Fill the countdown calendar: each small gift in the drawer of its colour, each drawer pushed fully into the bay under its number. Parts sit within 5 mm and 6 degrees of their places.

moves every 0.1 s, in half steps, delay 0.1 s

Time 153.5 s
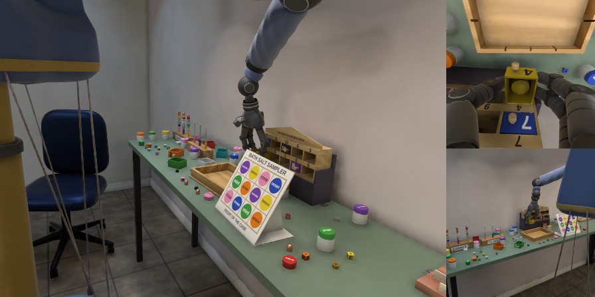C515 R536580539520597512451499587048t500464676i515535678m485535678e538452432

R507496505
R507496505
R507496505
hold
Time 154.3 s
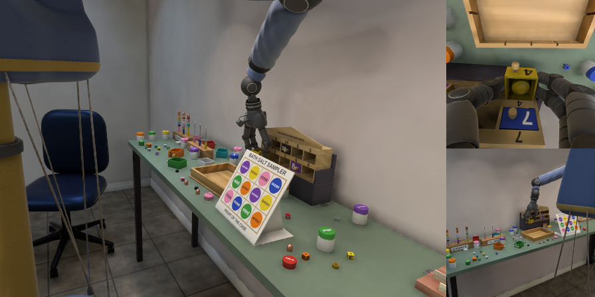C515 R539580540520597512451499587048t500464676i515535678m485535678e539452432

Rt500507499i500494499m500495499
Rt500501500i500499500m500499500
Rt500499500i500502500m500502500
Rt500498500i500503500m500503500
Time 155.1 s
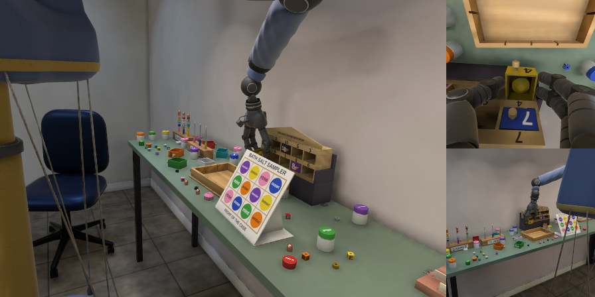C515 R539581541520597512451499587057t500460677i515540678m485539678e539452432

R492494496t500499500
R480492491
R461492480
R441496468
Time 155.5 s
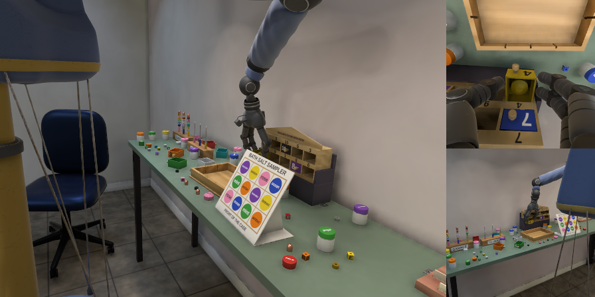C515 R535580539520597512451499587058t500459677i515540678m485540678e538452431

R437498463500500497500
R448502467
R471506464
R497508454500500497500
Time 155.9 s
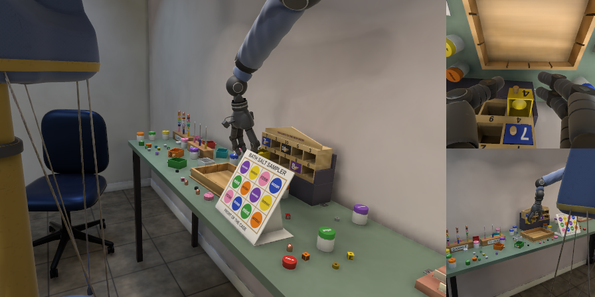C515 R525581531521597513451499587058t500459677i515540678m485540678e537452426

R516508449
R525508454
R529504472
R523500494
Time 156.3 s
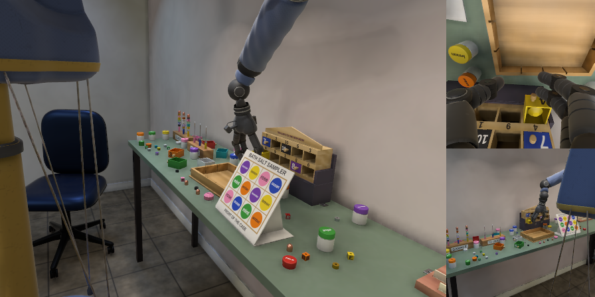C515 R530583522523597513451500587058t500459677i515540678m485540678e534449417

R519498508
R514496512
R515496509
R519496511
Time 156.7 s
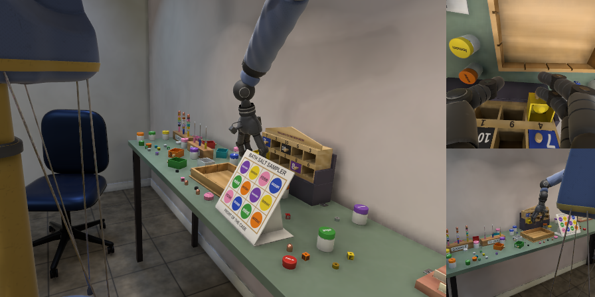C515 R533583524522597513450500587058t500459677i515540678m485540678e535449418

R517498509
R517498509e503496508
R516500510
R516498510
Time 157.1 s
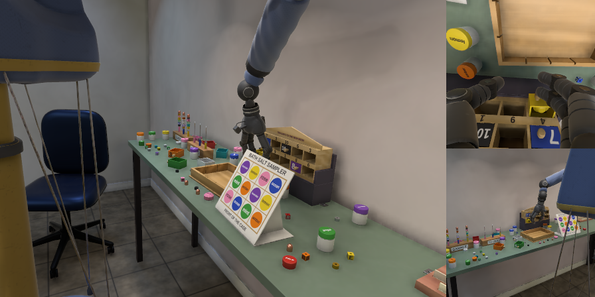C515 R537583526522597513451500587058t500459677i515540678m485540678e535448419

R513498507
R512496508
R513496510
R513496510
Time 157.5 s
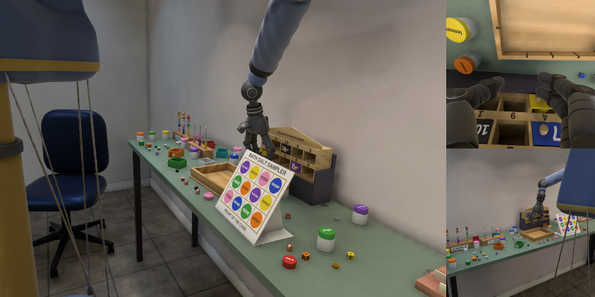C515 R541583528522597513451500587059t500459677i515540678m485540678e536449421

R513496510
R512496508
R509496505
hold
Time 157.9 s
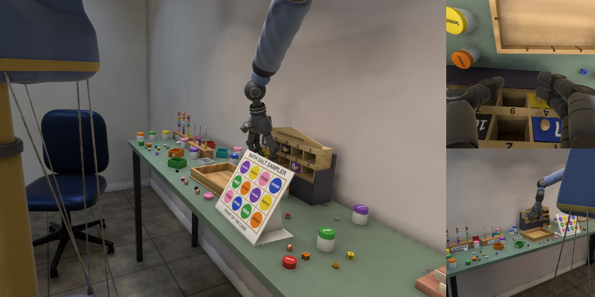C515 R543583529522597513450500587059t500459677i515540678m485541678e536449422

hold
hold
R493498498t500504500i500496500m500496500
R479498496t500512500i500488500m500488500
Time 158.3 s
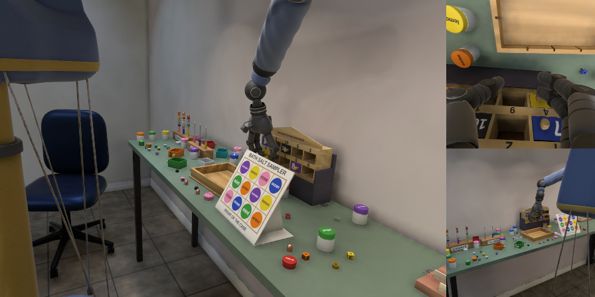C515 R543583529522597513450500587058t500460677i515539678m485540678e536449422

R456500502t500512500i500488500m500488500
R434500514t500512500i500488500m500488500
R417500538t500511500i500488500m500488500
R409500559t500505500i500494500m500494500e516530574
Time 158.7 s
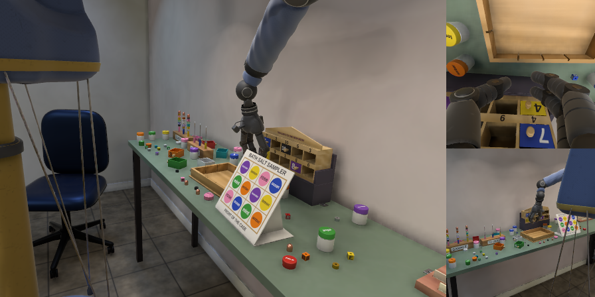C515 R529583534523597513451500587024t500477677i515522678m485523678e537452427

R405502576t500505500i500495500m500495500e516538600
R402502586t500503499i500498499m500498499e513544612
R401504587t500508497i500494498m500494498e506548620
R401504587t500502499i500498499m500498499e500548625
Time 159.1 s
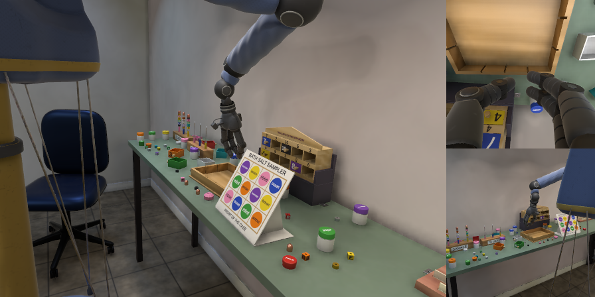C515 R511585550523597513451500587016t500481676i515519677m485520677e540461450

R399502588t500505499i500496499m500496499e494546633
R399502588t500507497i500494498m500494498e488544635
R402502589499496498500t500497501i500502501m500501501e481542633
R402502589498490501500e475536625
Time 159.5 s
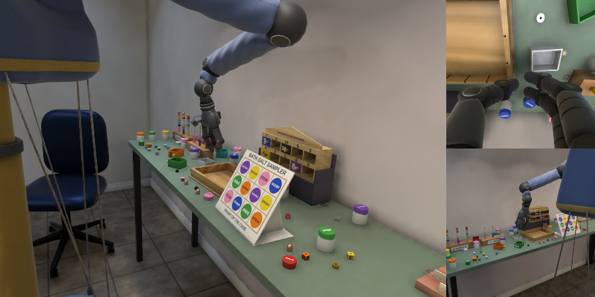C515 R490586569522597513450500587006t500486674i515514676m485515676e537471480

R403502587497482502500t500493503e473530614
R404502585497472502500e470524606
R404502585497464505500e466522596
R404502585495460507500e466518591
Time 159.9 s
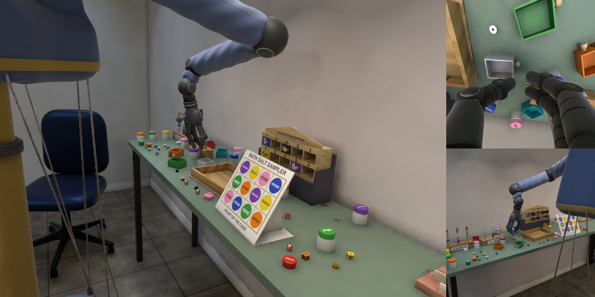C515 R467587590516598514432500573016t500480677i515518678m485519678e530476504

R405502586495458507500
R405500586494458505500
R406502585494458505500
R407502582494460505500e452476607
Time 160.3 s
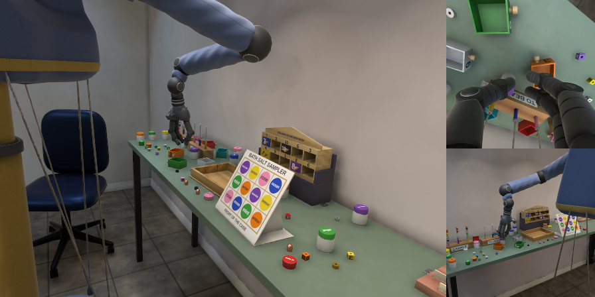C515 R447589608508599513413501549017t500480677i515519678m485519678e520480526

R407502582492460503500e448432631
R408500586492458503500e439440625
R405502586492458503500
R406502585492458503500
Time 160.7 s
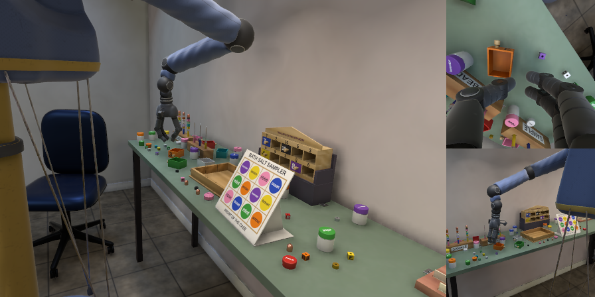C515 R430590624503600509403501524017t500480677i515519678m485519678e506470552

R407500585493458501500
R405500586493458501500e403496593
R402502586493460501500e396492591
R405504586494462499500e387486590
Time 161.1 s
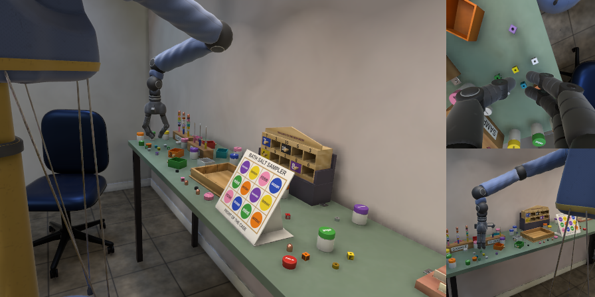C515 R407591645500600502401500489017t500480677i515519678m485519678e485469573

R408506581496470498500e385468587
R416504575497478500500e389468576
R432512559499486498500e407492551
R451522541e428512532
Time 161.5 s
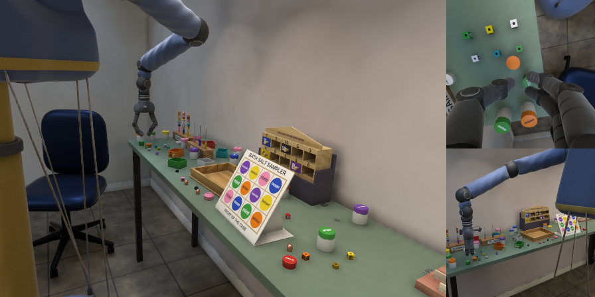C515 R393593659500600499403500475017t500480677i515519678m485519678e462465588

R472526525e453522515
R487522513503500500500e475518504
R496514501
hold
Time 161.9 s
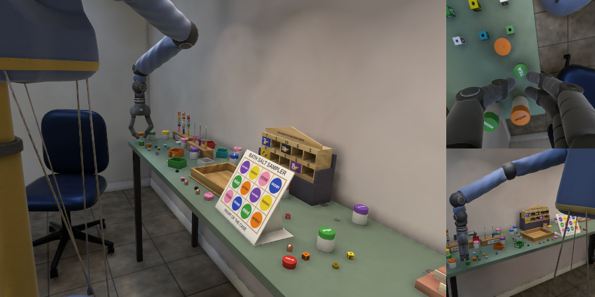C515 R389598663501600500403501474017t500480677i515519678m485519678e455467591

hold
R497496500500500500500
hold
R499498498
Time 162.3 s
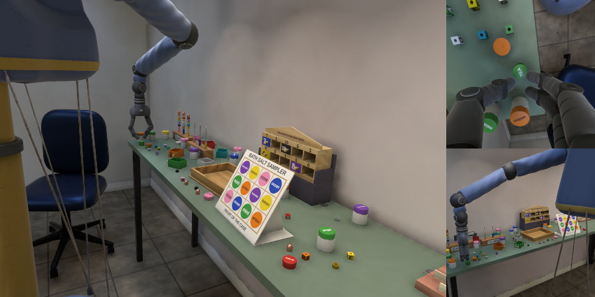C515 R389598663500600500403500474017t500480677i515519678m485519678e455468591

R502500496
R502502493
R503504490
R501504489
